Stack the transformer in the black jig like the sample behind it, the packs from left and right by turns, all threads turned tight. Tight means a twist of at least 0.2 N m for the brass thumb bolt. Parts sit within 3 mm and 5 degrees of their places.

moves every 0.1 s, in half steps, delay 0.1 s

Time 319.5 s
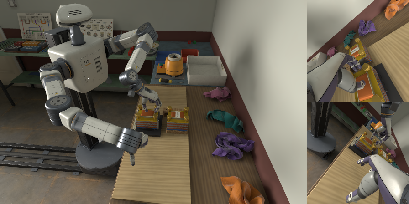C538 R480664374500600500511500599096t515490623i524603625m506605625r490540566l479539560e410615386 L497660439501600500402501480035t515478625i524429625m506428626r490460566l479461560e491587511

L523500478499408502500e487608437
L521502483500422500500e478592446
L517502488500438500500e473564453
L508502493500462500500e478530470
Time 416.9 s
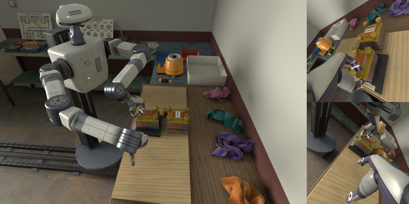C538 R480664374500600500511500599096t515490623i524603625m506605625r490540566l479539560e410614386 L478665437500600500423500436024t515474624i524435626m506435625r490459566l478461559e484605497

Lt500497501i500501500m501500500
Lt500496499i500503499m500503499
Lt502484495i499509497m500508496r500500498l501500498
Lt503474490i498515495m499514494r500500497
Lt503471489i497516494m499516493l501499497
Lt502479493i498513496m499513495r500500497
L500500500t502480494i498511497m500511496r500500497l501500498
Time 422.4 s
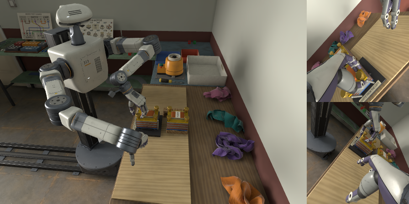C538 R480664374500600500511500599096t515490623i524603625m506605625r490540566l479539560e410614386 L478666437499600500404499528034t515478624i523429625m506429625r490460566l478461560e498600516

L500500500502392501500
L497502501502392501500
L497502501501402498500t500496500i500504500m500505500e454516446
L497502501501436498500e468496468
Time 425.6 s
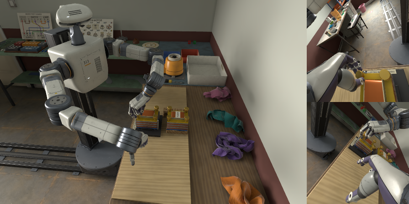C538 R480663374500600500511500599096t515490623i524603625m506605625r490540566l479539560e410614386 L478666437501600500596499527017t517470624i523438625m506438625r490457556l478458551e503622523

L500500496502610501500e435470396
L500500496502570501500t498485495i499508498m500509497
L500500496502490501500t500499500i500501500m500501500
L501500498502424501500t500502500i500498500m500498500e543500564
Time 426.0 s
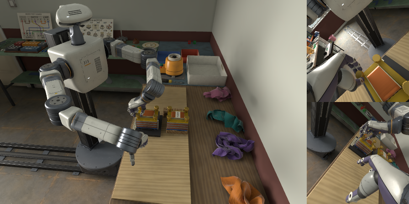C538 R479664374500600500511500599096t515490623i524603625m506605625r490540566l479539560e410614386 L478666437501600499595499470018t517470624i524437625m506437625r490457556l478458551e493618506

L501500498502394501500t500504500i499496500m500496500
L501500498502390501500t499507500i499493500m500493500r500501502l500501501
L498498499501390503500i499493499m500493499r500501504l500501504e545482595
L497498501499394502500t499504500i500494500m500495500r500502507l501502506
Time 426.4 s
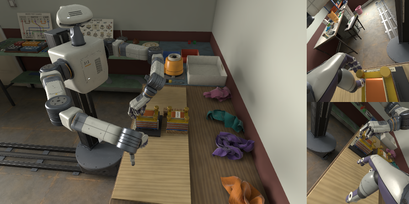C538 R480664374500600500511500599096t515490623i524603625m506605625r490540566l479539560e410615386 L479666437502600501588498548031t516476624i523430625m506430625r490458557l478459552e504617526

L497498501499400502500i500498500
L497500501499406502500i501501500r500501503l500500502e510432546
L498500499498416504500t499500500r500500502l500500502
L498500499499424502500r500500502l500501502e491418511
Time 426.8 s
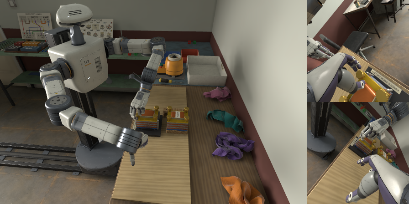C538 R480664374500600500511500599096t515490623i524603625m506605625r490540566l479539560e410614386 L478666437501600501539499592035t516478624i524429625m506428625r490459563l478460557e507604537

L498500499499428502500l501501503
L498498499500430500500r500500502l500500502e488456492
L500500500500428500500e500508491
L500502500500426500500e507548485
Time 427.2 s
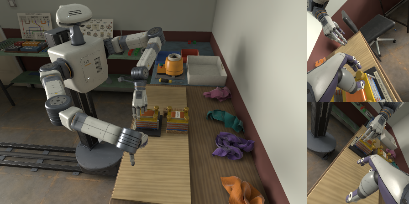C538 R479664374500600500511500599096t515490623i524603625m506605625r490540566l479539560e410614386 L478666437500600501491499600034t515478624i524429625m506428625r490459565l478461559e505596536

L503500499500414500500e500546467
L501500498500402500500
L499498497498394499500
L499500497501392498500e462492415
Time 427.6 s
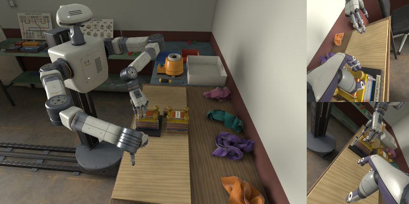C538 R480664374500600500511500599096t515490623i524603625m506605625r490540566l479539560e410614386 L478666437499600500431499572034t515478624i524429625m506428625r490459565l478461560e503602526

L501500498501390498500
L500500500503392499500
L500500500502390501500
L500502500502390501500
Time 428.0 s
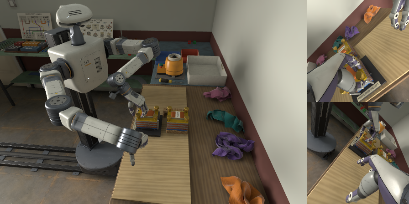C538 R480664374500600500511500599096t515490623i524603625m506605625r490540566l479539560e410614386 L478666437500600500401500514034t515478624i524429625m506428625r490459565l478461560e497603513

L500502500502390501500
L497502501502398501500t500496500i500503500m501505500e453516443
L499500502501428498500i500504500e466494465
L500498500501464498500t500496500m500505500
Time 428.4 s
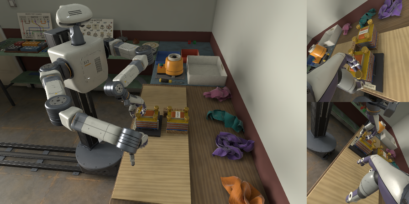C538 R480664374500600500511500599096t515490623i524603625m506605625r490540566l479539560e410614386 L478666437500600500420500440029t515475624i524431625m507432625r490459565l478461560e486608498

Lt500497500i500504500m500505500
Lt500497500i500504500m500505500
Lt500497500m500505500
Lt500496500i500504500m500500499
L500500500500504500500t500501500i500504500m500499499e501490503
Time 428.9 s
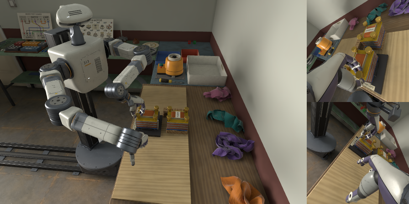C538 R480664374500600500511500599096t515490623i524603625m506605625r490540566l479539560e410614386 L478666437500600500423500436022t515472624i524436625m507436626r490459565l478461560e485608497

L500500500500538500500e514482517
L500500500500580500500t501491498i499503499m500507498l501500499
L499502502500604500500t501482495i498506498m499510497r500500497l501500497e549492557
L500500500500608500500t502479494i498508497m499511497
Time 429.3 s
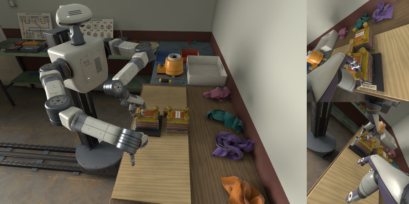C538 R480664374500600500511500599096t515490623i524603625m506605625r490540566l479539560e410614386 L478666437500600500403500477019t516471624i524438625m506437625r490459565l479461559e491604504

L500500500500608500500t501477492i498510496m499511496
L500500500500608500500t501475491i498512496m500512495r500500497l501500498
L502500501499608502500t501472489i498512495m500513494l501500498e547494585
L502500501499608502500t501471488i498513495m500514493r500500497l500500498
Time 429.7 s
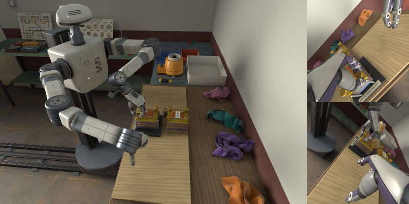C538 R480664374500600500511500599096t515490623i524603625m506605625r490540566l479539560e410614386 L478666437500600501410500543017t517470624i523438625m506437625r490459562l479461556e498603515

L502500501500608500500m500514494r500500497l500500498e536502585
L502500501500608500500t500471488l500500498
L503500499499600502500r500499497l500499498
L503500499498588504500
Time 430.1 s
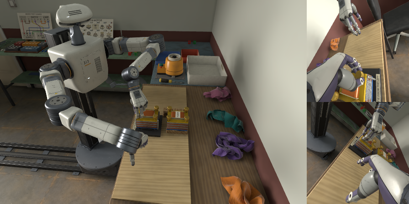C538 R480664374500600500511500599096t515490623i524603625m506605625r490540566l479539560e410614386 L478666437501600501465499594017t517470624i524438625m506437625r490460559l479460553e506603532

L503500499499584502500
L503500497499582502500r499499499l500499499
L503500497499580502500
L503500497501582503500
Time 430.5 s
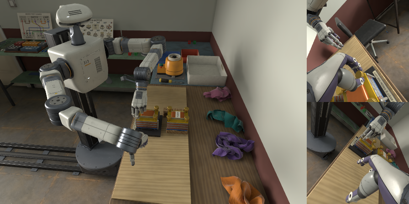C538 R480664374500600500511500599096t515490623i524603625m506605625r490540566l479539560e410614386 L478666437501600501524499597017t517470624i524438625m506437625r490458557l478459552e508608538

L503500497502586501500t499472489r500499499l500499499
L502500496502590501500
L502500496501598503500
L502500496501606503500
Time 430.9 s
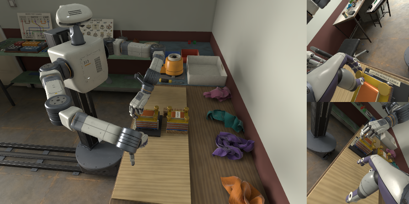C538 R480663374500600500511500599096t515490623i524603625m506605625r490540566l479539560e410614386 L478666437502600501576498565017t517470624i524438625m506437625r490457556l478458551e507618533

L502500496501610503500
L502500496502610501500e445490398
L500500496502610501500e437466397
L500500496502584501500t498481494i499508498m499510496
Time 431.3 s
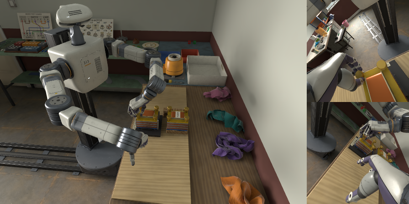C538 R480664374500600500511500599096t515490623i524603625m506605625r490540566l479539560e410615386 L478666437501600499599499483017t517469624i524438625m506437625r490457556l478458551e496619509

L500500496502506501500t499496499i500502499m500502499e493488492
L499500497502434501500t500502500i500499500m500499500e537502554
L501500498500398500500t500504500i499497500m500496500
L501500498500390500500t500507500i500494500m500494500r500500501l500500501e554498597
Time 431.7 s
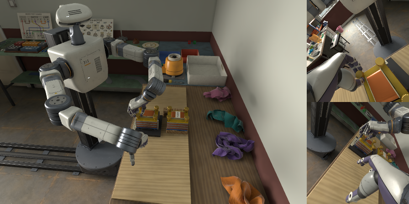C538 R480664374500600500511500599096t515490623i524603625m506605625r490540566l479539560e410614386 L478666437501600500600499508022t517472624i524435625m506435625r490457556l478458551e499619515

L499500497500390500500t499507500i499492500m500493500r500500503l501502503
L498498499501392503500t499505500i499492500m500495500r500501504l501503504e535474586
L497498501498400504500t499502500i499497500m500498500r500502507l500501503
L499498502499404502500t499500500r500501504l500501502e514430557
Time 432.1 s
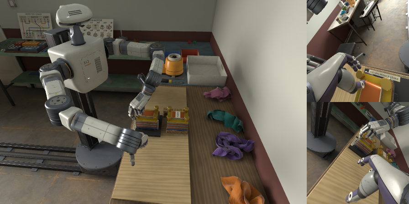C538 R480664374500600500511500599096t515490623i524603625m506605625r490540566l479539560e410614386 L478666437501600501567499574036t516478624i523427625m506428625r490459560l478460555e507614533

L499500502499414502500i500502500r500500504l500500502
L500498500499424502500r500500502e492414514
L498500499499430502500r500500502l500500502
L498498499500430500500r500500502e486450492
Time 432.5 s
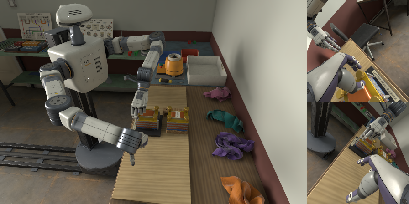C538 R480664374500600500511500599096t515490623i524603625m506605625r490540566l479539560e410614386 L478666437500600501523499597035t515478624i523429625m506429625r490459564l478460556e507601537

L500500500500428500500r500500502l500500502e496498489
L501500498500426500500e506540487
L501500498500416500500r500501501e503552470
L501500498500404500500l501500501
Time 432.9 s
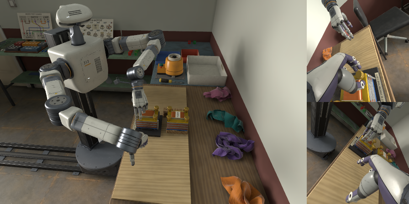C538 R480664374500600500511500599096t515490623i524603625m506605625r490540566l479539560e410614386 L478666437500600501473499596035t515478624i523429625m506429625r490459566l478460558e506598535

L501500498500396500500
L499500497501392498500
L501500498501390498500e456496409
L500500500501392498500
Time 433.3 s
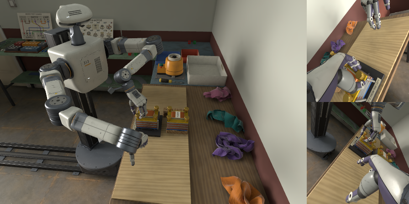C538 R480664374500600500511500599096t515490623i524603625m506605625r490540566l479539560e410614386 L478666437499600500415499553035t515478624i523429625m506429625r490460566l479460559e502602523

L500500500501390498500
L500502500502392501500
L500502500502392501500
L499502502502392501500t500498500i500501500m500502500e452522441
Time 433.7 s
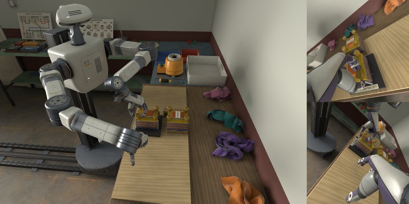C538 R480664374500600500511500599096t515490623i524603625m506605625r490540566l479539560e410614386 L478666437500600499402499479035t515478624i523429625m506429625r490460566l479460559e493605506

L497500501502418501500t500495500i500504500m500505500e459498455
L498498499500458500500
L500500500500486500500t500496500i500504500m500505500
Lt500496500i500504500m500505500
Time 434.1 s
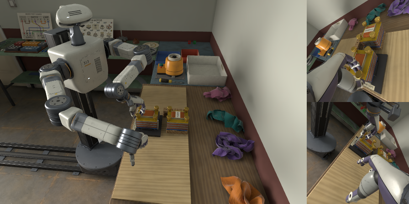C538 R480664374500600500511500599096t515490623i524603625m506605625r490540566l479539560e410614386 L478666437500600500423500436026t515473624i523433625m506433625r490460566l479460559e485607497

Li500504500m500505500
L500500500t500496500i500504500m500501500
L500500500500502500500t500501500i500504500m500499500
L500500500500530500500t500497499i500501500m500503499
L500500500500572500500t501486496i499505498m500509497r500500498l500500499e528472535
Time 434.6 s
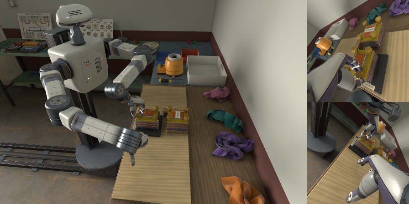C538 R480664374500600500511500599096t515490623i524603625m506605625r490540566l479539560e410614386 L478666437500600500423500436022t516472625i524436625m506435626r490460566l479460559e485607497

L500500500500600500500t502477493i499509497m499513495r500500497l500500497e543484550
L500500500500608500500t501478493i499509497
L500500500500608500500t501475491i499510497m499513495r500500497
L502500501500608500500t501473489i498511496m500514494r500500497l501499498
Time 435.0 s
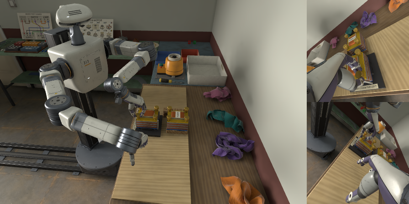C538 R480664374500600500511500599096t515490623i524603625m506605625r490540566l479539560e410614386 L478666437499600500400499492018t517470624i524438625m506437625r490460564l479460557e493604506

L502500501500608500500t501471488i498512496m500515493l501499498e549492586
L502500501500608500500r500500497l501499498
L502500501499608502500t500472488r500500497l500500498e539504588
L503500499499606502500l500500498
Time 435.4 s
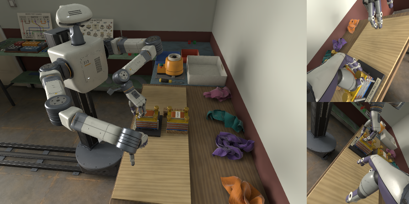C538 R480664374500600500511500599096t515490623i524603625m506605625r490540566l479539560e410614386 L478666437500600501424500565017t517469624i524438625m506437625r490460561l479459555e502603523

L503500499499600502500r500499497l500500498
L503500499499592502500
L503500497499584502500
L503500497499580502500r499499499l500499499
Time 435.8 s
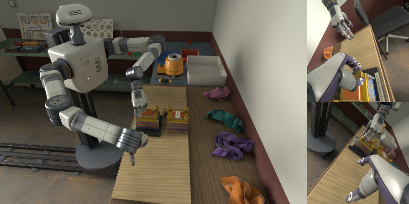C538 R480664374500600500511500599096t515490623i524603625m506605625r490540566l479539560e410614386 L478666437501600501493499600017t517469624i524438625m506437625r490459557l479459552e508607538

L503498497499580502500
L503498497499584502500
L503500497501586503500t499472489r500498499
L503500497501588503500
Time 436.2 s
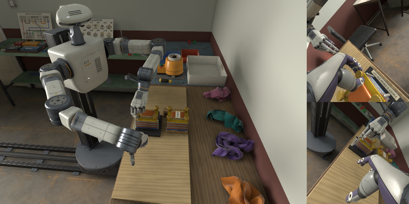C538 R480664374500600500511500599096t515490623i524603625m506605625r490540566l479539560e410614386 L478666437501600500549499587017t517470624i524438625m506437625r490459557l478458551e508616536

L502500496502598501500
L502500496502604501500
L502500496502608501500e457506401
L502500496502608501500
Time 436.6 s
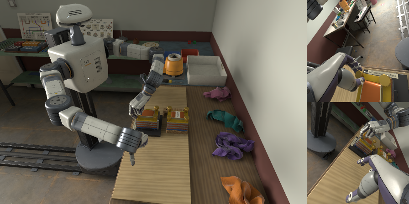C538 R480663374500600500511500599096t515490623i524603625m506605625r490540566l479539560e410614386 L478666438502600500590499544017t517469624i524438625m506437625r490457556l478458551e504622525

L500500496502610501500e438476395
L500500496502596501500t498479492i498509496m500511495e440468409
L500498496502524501500t499493498i499503499m500504499
L499498497502444501500t500501500i500499500m500499500
